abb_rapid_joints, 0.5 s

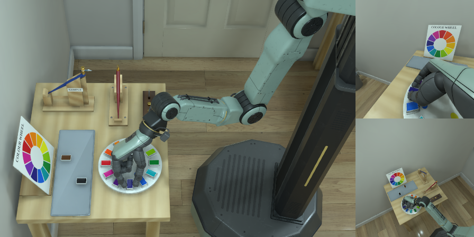R joints -34 7 115 16 -77 32, 484 395 33, -19 54 -82, 96 28 -3, 5, tips 21 39 149, 21 73 150, 8 53 83, -13 49 74. Torso joints 550. Camera 279 1141 1460, 6 -58 -81, -98 -18 6
MoveAbsJ [-33.6,7.4,114.6,15.8,-76.9,32.3], vmax, fine, tool0;
g_MoveTo 4.8;
Set_thumb [20.6,38.8,148.9];
Set_index [21.0,72.8,150.3];
Set_middle [7.8,52.7,82.9];
Set_ring [-13.3,49.4,73.7];
Set_torso [550.2];

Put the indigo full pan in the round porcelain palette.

MoveAbsJ [-31.7,6.1,114.0,20.1,-73.9,31.6], vmax, fine, tool0;
g_MoveTo 0.0;
Set_thumb [21.5,43.7,147.8];
Set_index [21.9,69.7,149.6];
Set_middle [7.7,52.5,82.6];
Set_ring [-13.3,49.5,73.6];
